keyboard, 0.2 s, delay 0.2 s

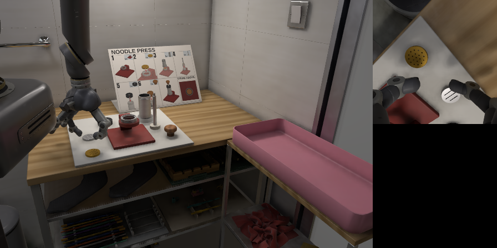R -328 444 897, 0 100 0, -94 0 34, 49, tips 0 -37 159, 30 125 157, 0 35 161, -30 125 157. Base. Camera 497, 1 40 92, 100 -2 0

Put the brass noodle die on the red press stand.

> d5 f3 s11 e1
